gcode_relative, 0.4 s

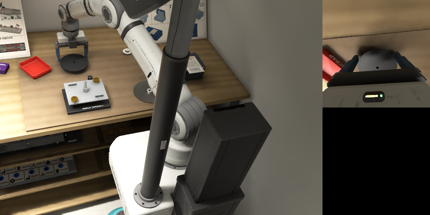R 703 244 35, 0 0 -100, 1 -100 0, 109. Base. Camera -541 402 981, 63 -33 -70, -34 -93 13

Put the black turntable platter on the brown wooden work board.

G91 G1 X1.1 Y0.0 Z-10.9 A0.0 B0.0 C0.0 S91.8
